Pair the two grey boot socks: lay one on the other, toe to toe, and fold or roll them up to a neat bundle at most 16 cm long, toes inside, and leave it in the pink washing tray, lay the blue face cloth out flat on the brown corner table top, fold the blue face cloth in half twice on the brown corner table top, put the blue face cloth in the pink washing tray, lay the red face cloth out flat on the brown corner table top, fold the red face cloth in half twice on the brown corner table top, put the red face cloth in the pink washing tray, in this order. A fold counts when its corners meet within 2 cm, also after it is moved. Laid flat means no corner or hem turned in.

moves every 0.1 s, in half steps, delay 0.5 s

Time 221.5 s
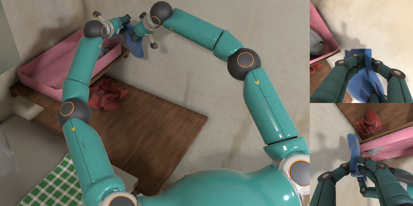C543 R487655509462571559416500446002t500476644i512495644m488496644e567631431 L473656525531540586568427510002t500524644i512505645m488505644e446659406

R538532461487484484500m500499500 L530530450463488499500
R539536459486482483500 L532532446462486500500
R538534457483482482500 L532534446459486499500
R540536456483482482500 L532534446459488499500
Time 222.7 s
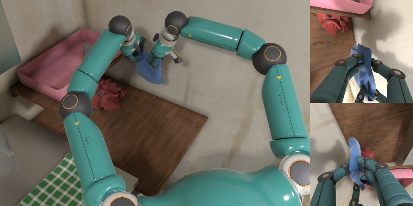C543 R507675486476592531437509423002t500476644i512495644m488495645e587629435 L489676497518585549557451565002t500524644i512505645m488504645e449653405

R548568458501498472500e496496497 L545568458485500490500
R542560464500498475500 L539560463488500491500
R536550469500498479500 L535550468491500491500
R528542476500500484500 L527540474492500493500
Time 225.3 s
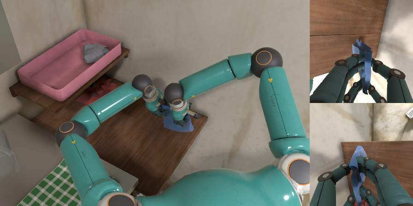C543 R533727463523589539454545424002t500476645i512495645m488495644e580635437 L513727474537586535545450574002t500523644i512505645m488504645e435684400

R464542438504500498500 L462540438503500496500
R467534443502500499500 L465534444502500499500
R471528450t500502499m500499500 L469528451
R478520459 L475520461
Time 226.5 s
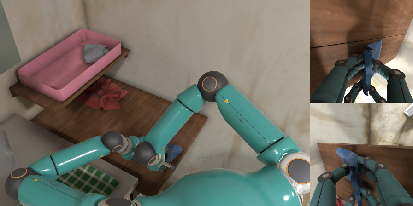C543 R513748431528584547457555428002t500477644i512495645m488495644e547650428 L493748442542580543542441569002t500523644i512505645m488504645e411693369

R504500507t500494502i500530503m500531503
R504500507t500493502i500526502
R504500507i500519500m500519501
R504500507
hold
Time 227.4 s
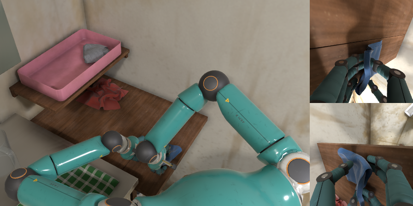C543 R514748433528584547457554428037t500471646i512525647m488525647e548649429 L493748442542580543542441569002t500523644i512505645m488504645e411693369

R489456483 L501500497504500498500
R484442483496490500500 L501500497505500497500
R485444490488480499500 L501502497505500497500
R490460507484470500500 L499502498504498500500
R493480522479464500500
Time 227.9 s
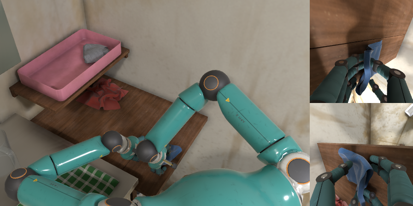C543 R515748433528584547457554428040t500471646i512528646m488528647e549648429 L493749442542580543542441569002t500523644i512505645m488504645e411694369

R496490530477460499500 L500502500502500499500
R495492532475458500500 L500502500504500498500
R494492531475458500500e553504526
R494494531477458499500 L499500498502500499500
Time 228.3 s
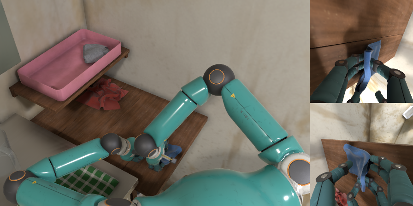C543 R511737430524586545462551423040t500471646i512528646m488528647e551642428 L494749441543578545541438567002t500523644i512505645m488504645e411694368

R494496531478458501500 L499502498502500499500
R494500531476458502500 L499502498502498499500
R496504530475458500500 L500500500504498500500
R494510531477458499500
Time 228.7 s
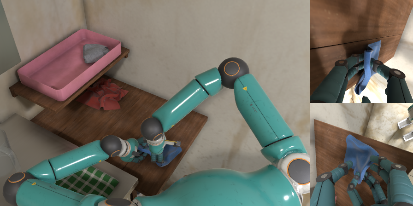C543 R510734436513593535488537408040t500471646i512528646m488528647e563641434 L494749441543577548540437566002t500523644i512505645m488504645e410695366

R494516531478458501500
R492520532478458501500
R492522532477456499500 L500502500502500499500
R494524531477456499500
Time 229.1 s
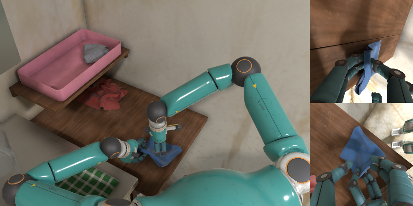C543 R509733443503598518522517404040t500471646i512528646m488528647e575647441 L493749441543576549539435565002t500523644i512505645m488504645e410696365

R493524529478460501500
R493522529479462502500
R493520524480466501500 L500500500502500499500
R495518521484470500500
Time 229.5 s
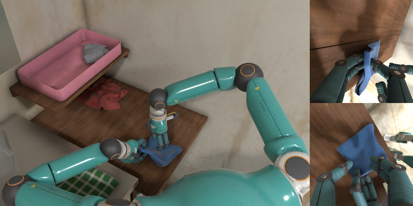C543 R507737449500600503548503412040t500471646i512528646m488528647e578654444 L493749441543575550539434565002t500523644i512505645m488504645e410696365

R495514516488476499500
R497510511491482500500
R498506505
R499502503
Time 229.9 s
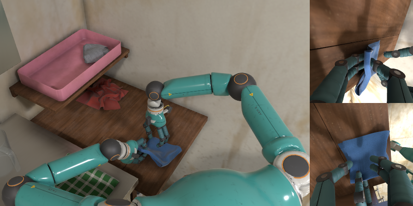C543 R506742456502599484574488434040t500471646i512528646m488528647e573667444 L493749441543574551539434564002t500523644i512505645m488504645e410697364

hold
hold
R500504504
R501514511
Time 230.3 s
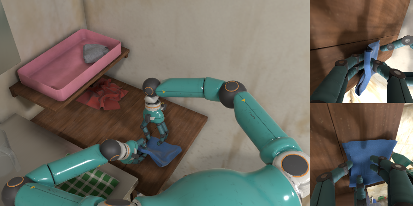C543 R505745459505597476584482448040t500471646i512528646m488528647e568671443 L493749441544574551538433564002t500523644i512505645m488504645e410697364

R502522512
R502526508
R502526504
R500520500
R498512501
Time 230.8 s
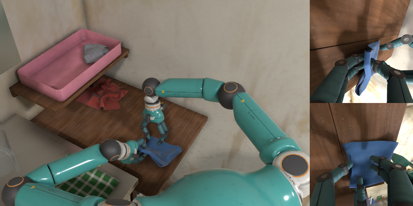C543 R505745459505597476584483449040t500471646i512528646m488528647e568672443 L493749441544574551538433564002t500523644i512505645m488504645e410697364

R500506500
hold
hold
hold
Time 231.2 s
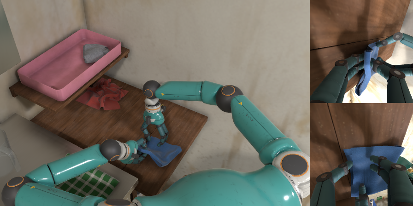C543 R506751461506597476584482449040t500471646i512528646m488528647e567676443 L493749441544574551538433564002t500523644i512505645m488504645e410697364

hold
Rt500498500
hold
hold
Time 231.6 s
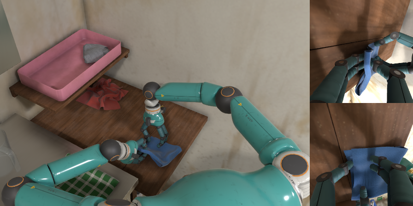C543 R506752461505597477584483448039t500472645i512528646m488528647e567676443 L493749441544574551538433564002t500523644i512505645m488504645e410697364

R501502502t500498501
R503502505
R504502507t500497501
R505502509500500500500
R505502509
R505502509
R504502507
R504502507
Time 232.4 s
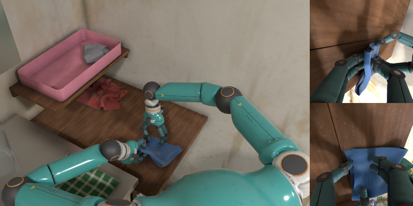C543 R506752462505597476584483449040t500471645i512528646m488528647e566676443 L493749441544574551538433564002t500523644i512505645m488504645e410697364

R504502507
hold
hold
Rt500499501
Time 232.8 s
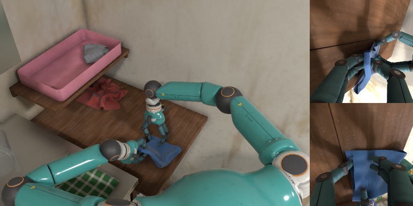C543 R506752464505597476584483449040t500471645i512528646m488528647e567677443 L493749441544574551538433564002t500523644i512505645m488504645e410697364

hold
L500498500t500491497i500503497m500504497
L501498502t500496499i500489501m500489501
Rt500499500 L502496504t500503501i500475502m500479501
L502496504t500506501i500472502m500474501
L502496504t500508502i500476502m500476502
L503496505m500484501
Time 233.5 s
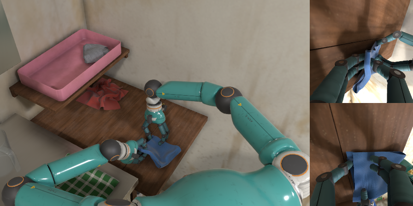C543 R507752465505597477584483449041t500471646i512528646m488528647e567677443 L493749441544574551538433564002t500523644i512505644m488504645e410697364

Li500493500
hold
hold
hold
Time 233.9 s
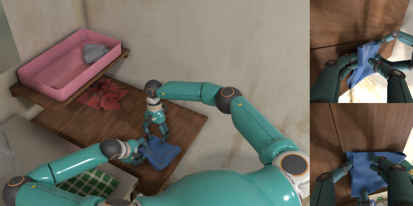C543 R507752465505597477584483449041t500471646i512528646m488528647e567677443 L494749442544574551538433564026t500526645i512482646m488484646e410697365

L494496492488500507500
L489492483476500515500
L490492485467500520500
L492498489464500522500e523464556
L494498494462500523500
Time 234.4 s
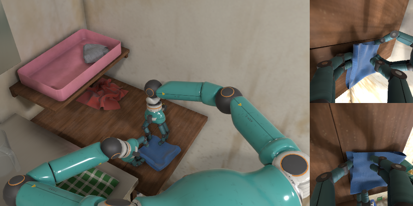C543 R507752465505597477584483449041t500471646i512528646m488528647e567677443 L494748442544574551538433564040t500529646i512472647m488472647e410697366

Rt500500499 L497500495462500523500
L499500498462500523500
L501498502462500523500
L504498507464500522500
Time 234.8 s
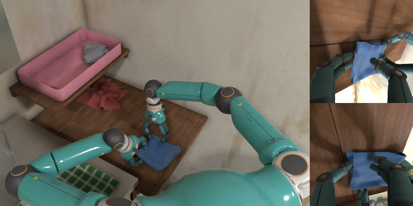C543 R507752465505597477584483449041t500470646i512528646m488528647e567677443 L492747439532589533546455576040t500529646i512472647m488472647e413689374

Rt500500501 L506498511466500521500
L506498511471500518500
L505498509480500513500
L503500505490500507500
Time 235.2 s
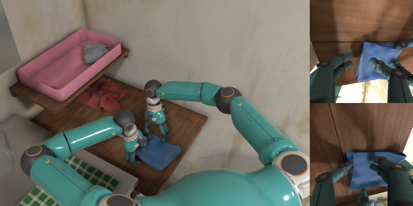C543 R507752465505597477584483449041t500471645i512528646m488528647e567677443 L491747437518598509551483584040t500529646i512472647m488472647e419686384

L501500502
hold
hold
L501502502
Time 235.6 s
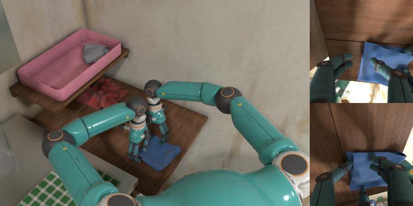C543 R507752465505597477584483449040t500471645i512528646m488528647e567677443 L491747439504599485552510585040t500529646i512472647m488472647e432684397

L500508509
R500504500 L501514518
L501514515
L502510508
R502502499 L500506504
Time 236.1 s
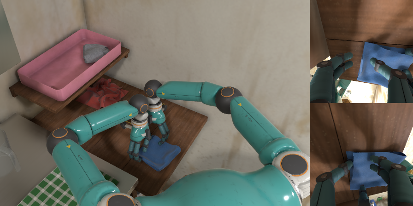C543 R507752465505597477584483449040t500471646i512528646m488528647e567677443 L492747439502599483552514585040t500529646i512472647m488472647e435684399

hold
hold
L500500500
L500502500
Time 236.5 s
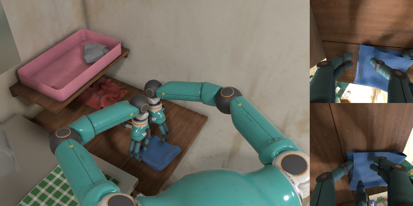C543 R507752465505597477584483449040t500471645i512528646m488528647e567677443 L492750442502599483552514585040t500529646i512472647m488472647e437685400

R500504500
hold
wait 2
R502502499 L499500498
hold
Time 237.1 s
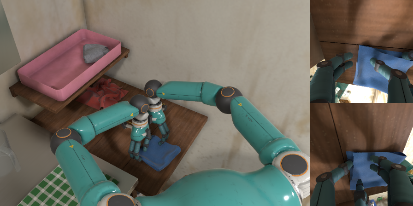C543 R507752465505597477584483449040t500471646i512528646m488528647e567677443 L492750442502599483552513585040t500529646i512472647m488472647e437685400

L496500497
Rt500499500 L495500496
L497500495
L498500496
L498500496
L496500497
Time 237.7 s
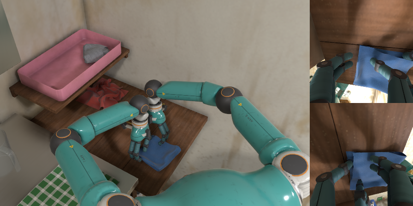C543 R507752465505597477584483449040t500471646i512528646m488528647e567677443 L492750442502599483552513585040t500529646i512472647m488472647e436685400

L496500497
hold
Rt500500501
hold
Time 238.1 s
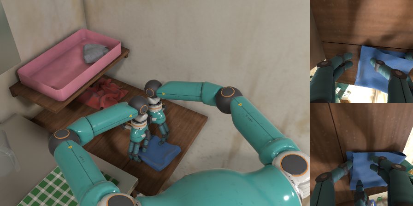C543 R507752465505597477584483449041t500471645i512528646m488528647e567677443 L491750441502599483551513585040t500529646i512472647m488472647e435685400

hold
L506502506
L508502511
L507506510
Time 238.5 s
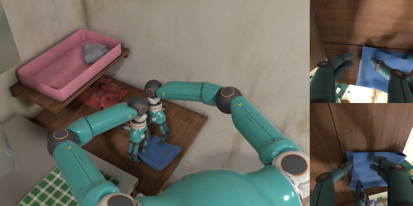C543 R507752465505597477584483449041t500471646i512528646m488528647e567677443 L490750440502599483552513585040t500529646i512472647m488472647e435685399

L502510504
L500508500
Rt500500499
R500504500
hold
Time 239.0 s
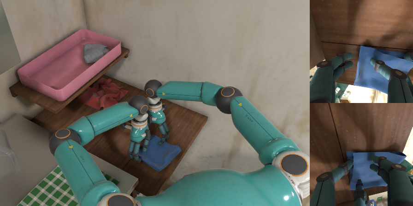C543 R507752465505597477584483449040t500471646i512528646m488528647e567677443 L492750442502599483551513585040t500529646i512472647m488472647e436685400

hold
L498502496
L495502496
Rt500500501 L494502494
L494502492
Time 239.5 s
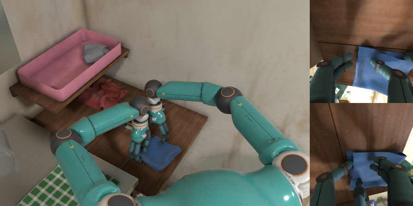C543 R507752465505597477584483449040t500471645i512528646m488528647e567677443 L492751442502599484552513585040t500529645i512472647m488472647e437686400

L494502492
L496504493t500499500
hold
hold
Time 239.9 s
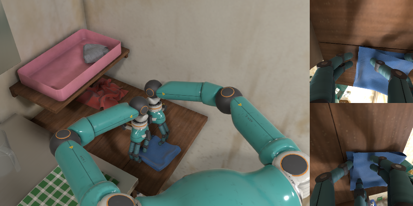C543 R507752465505597477584483449040t500471645i512528646m488528647e567677443 L491751442502599484552513585040t500530646i512472647m488472647e436686400

R502492499t500495500i500504500m500504500 L498484496497496499500t500498500
R502482499502500499500t500490500i500508500m500508500 L497466495495490496500
R502482499505500502500 L500468504493478490500
R503492496507498501500t500495500 L506486511490466485500
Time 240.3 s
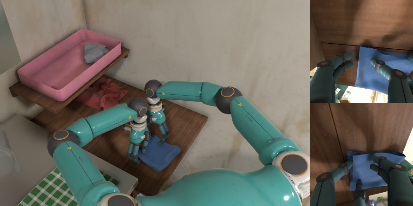C543 R507752465505597477584483449040t500471646i512528646m488528647e567677443 L491751441502599484552513585041t500530646i512472647m488472647e435686399

R503498496510498501500t500499500 L509496513491460482500t500501500
R501498497510500501500 L508496514492458481500
R503498496510500501500 L507494512490456481500
R502498495510500501500 L507494512490458481500
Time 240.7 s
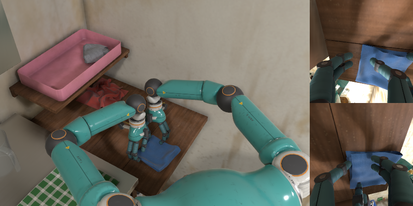C543 R507750465505597478584484448050t500465646i512532646m488532647e567675443 L490747440506598482547513587039t500529646i512472647m488472647e434684398

R502498495508498502500 L507496512490458481500
R503498496508498502500 L508496511490458481500
R504498495510500501500 L508496511491460482500
R503500496510500501500 L506496511493462483500
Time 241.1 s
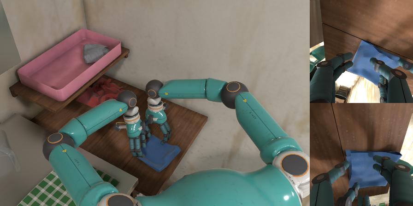C543 R508749464504599486585489448056t500462646i512535646m488536647e572672444 L493745443527594480516516597040t500529646i512472647m488472647e431687396

R504500498508500502500 L506496508493466483500
R501500497505500502500 L506498506492472486500
R501500497504498500500 L506498506494478489500
R502500499504498500500 L503498505496484493500
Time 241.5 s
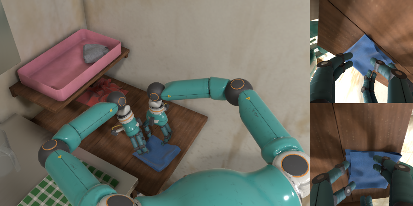C543 R508748463503600492585494448056t500463646i512535646m488536647e574670445 L495744446544588483491523597040t500529646i512472647m488472647e429690393

L502498504498492496500
R500500500
hold
hold
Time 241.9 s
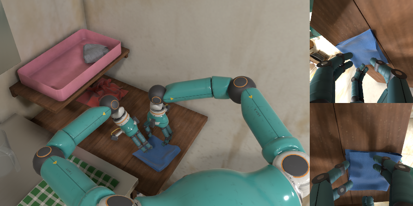C543 R509748463501600498585498448056t500463646i512535646m488536647e576667445 L496743448557582491471530591040t500529646i512472647m488472647e425693389

R500506500
R499516498
R497524499
R497522499
R500516500
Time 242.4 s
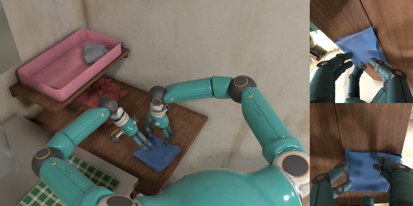C543 R509748463501600499586498449056t500463646i512535646m488536647e576667445 L497742449559580493467532589040t500529646i512472647m488472647e424694388

R500510500
R500510500
R502508499
R502506499i500500501
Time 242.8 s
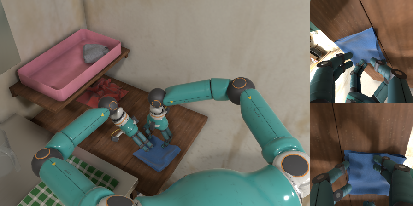C543 R508752462501600499586498449056t500463646i512535646m488536647e576669445 L497743449559580493467532589040t500529646i512472647m488472647e424694388

hold
Ri500501501
Ri500501501
hold
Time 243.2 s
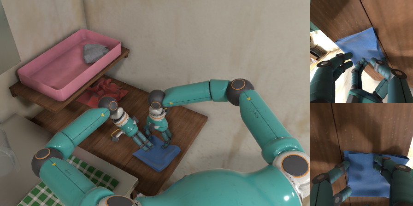C543 R508753462502600499586498449056t500463646i512536646m488536646e575670445 L497742448559580493467532589040t500529646i512472647m488472647e424694388

hold
R500506500m500501500
hold
R500504500497500499500i500501501
Rt500501500
hold
R502504499501500502500i500501501
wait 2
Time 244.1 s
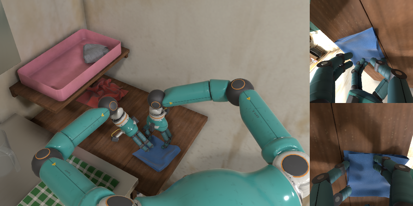C543 R508753462502600499586498449056t500463646i512536646m488536646e575670445 L497743448559580493467532589040t500529646i512472647m488472647e424694388

Ri500502501
hold
R502506499500500500500t500499500
hold
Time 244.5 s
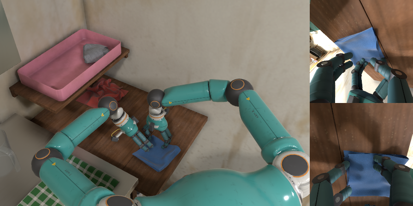C543 R508753462502600498586497449056t500463646i512536647m488536646e575670445 L497742448559580493467532589040t500529646i512472647m488472647e424694388

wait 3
R500504500500500500500
R500506500499500498500
Ri500503500
hold
R502504499
hold
hold
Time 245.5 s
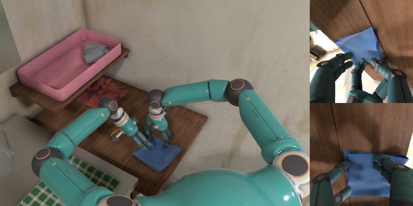C543 R508753462503600498586496448056t500463646i512536647m488536646e574670445 L497743448559580493467532589040t500529646i512472647m488472647e424694388

Rt500503500i500498500m500497500
Rt500511500i500489500m500489500
R500506500499500498500t500505500i500496500m500496500
Rt500511498i500491499m500492499
Rt500516495i500486497m500487497
hold
R500504500497500499500t500512497i500488498m500489498
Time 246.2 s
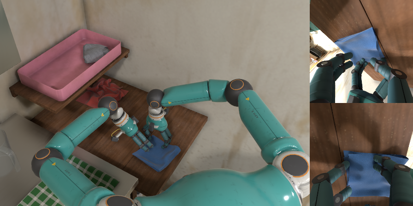C543 R508753462503600498586496448055t500464646i512536647m488535646e574670445 L497742448559580493467532589040t500529646i512472647m488472647e424694388

R500504500i500492499m500493499
Rt500501502i500497501m500497501
R500504500t500498502m500500501
Rt500497503i500501502
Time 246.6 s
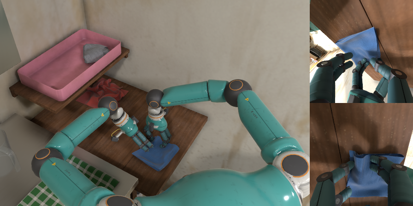C543 R508753462504600498586495448029t500479643i512525645m488524645e573670445 L497742448559580493467532589040t500529646i512472647m488472647e424694388

Rt500497502m500501501
hold
Rt500497501
Rm500501501
Ri500501501
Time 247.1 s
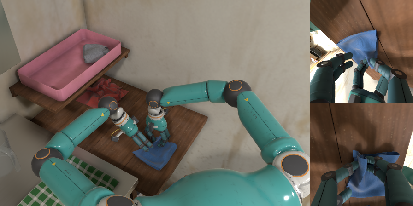C543 R508753462505600497585494448016t500484643i512517644m488517645e573671445 L497742448559580493467532589040t500529646i512472647m488472647e424693388

R504506498t500496501i500503501m500503501
R505506497t500493501i500506501m500506501
R507508496t500491501i500508501m500508501
R507508496t500491501i500509502m500508501
R507508496t500492502i500508502m500508501
R507508496t500493502i500508502m500507501
R507508496t500493502
R507508496i500506502m500504501
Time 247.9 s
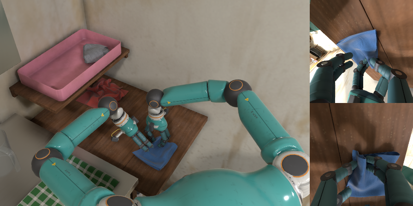C543 R508753462505600497586494448020t500481644i512518645m488518646e573671445 L497743448559580493467532589040t500529646i512472647m488472647e424694388

Rt500494501
Rt500495501i500504501
Rt500497501i500502501m500501500
Rt500503499i500497499m500497499
